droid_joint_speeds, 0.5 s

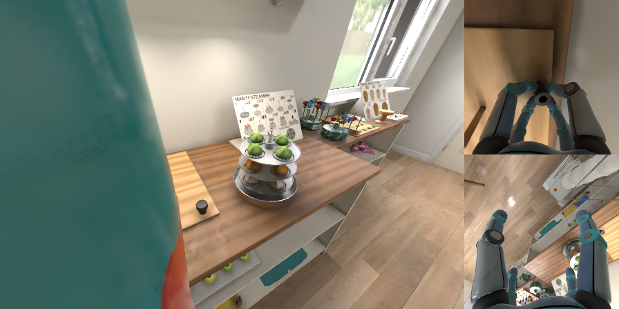R joints 92 33 -49 93 98 -115 -8, 412 -74 505, 0 0 -100, 0 100 0, 126, tips 0 -73 123, 72 0 123, 0 72 123, -72 0 123. L joints -42 42 46 44 -113 52 48, -171 799 35, 0 24 -97, -68 71 18, 21, tips 0 17 123, 18 0 123, 0 -17 124, -16 0 123. Torso joints 610. Base. Head 60 32. Camera 120 78 426, 42 74 -53, 87 -50 0

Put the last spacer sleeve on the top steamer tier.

[0.00, 0.00, 0.00, 0.00, 0.00, 0.00, 0.00, 0.00, 0.000, 0.000, 0.000, 0.000, 0.000, 0.000, 0.000, 0.000, 0.000, 0.000, 0.000, 0.000, -0.46, -0.23, 0.11, 0.93, -0.12, 0.23, 0.48, 0.96, 0.000, -0.003, -0.002, -0.005, 0.000, -0.002, 0.000, 0.004, -0.003, 0.004, 0.000, -0.002, 0.000, 0.000, 0.000, 0.000, 0.00, 0.00]
